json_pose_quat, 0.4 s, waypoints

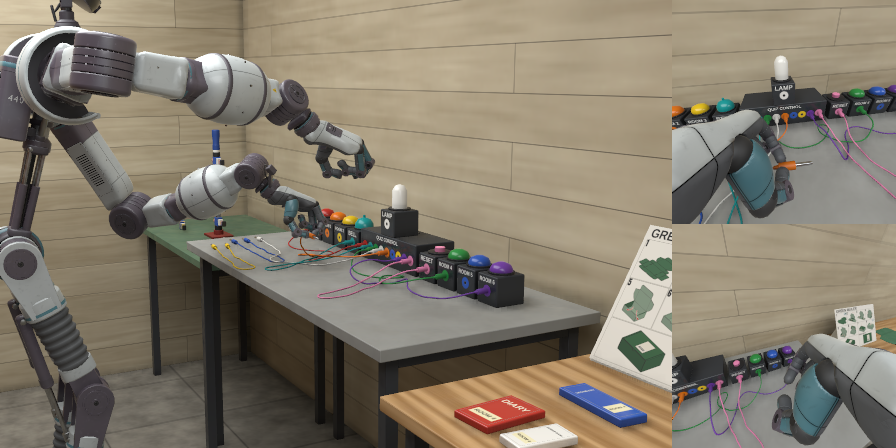R 594 -566 305, 31 36 -88, 76 -65 1, 9, tips 24 37 133, 26 79 135, 9 54 93. L 652 -239 100, 6 -47 -88, -99 -13 0, 0, tips 24 -43 133, 27 -71 135, 9 -56 79. Base. Camera -360 -2345 553, 45 87 -17, 89 -46 -1
{"right": {"position": [0.594, -0.566, 0.305], "rotation": [0.100, -0.880, -0.407, -0.221], "gripper": 0.009, "thumb": [0.024, 0.037, 0.133], "index": [0.026, 0.079, 0.135], "middle": [0.009, 0.054, 0.093]}, "left": {"position": [0.652, -0.239, 0.100], "rotation": [0.161, 0.730, -0.639, 0.180], "gripper": 0.000, "thumb": [0.024, -0.043, 0.133], "index": [0.027, -0.071, 0.135], "middle": [0.009, -0.056, 0.079]}, "base": [0.000, 0.000, 0.000]}

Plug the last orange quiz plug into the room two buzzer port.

{"right": {"thumb": [0.024, 0.037, 0.132], "index": [0.026, 0.080, 0.135]}, "left": {"position": [0.674, -0.183, 0.136], "rotation": [0.134, 0.822, -0.516, 0.198], "thumb": [0.025, -0.050, 0.130], "index": [0.028, -0.065, 0.132], "middle": [0.009, -0.055, 0.079]}}
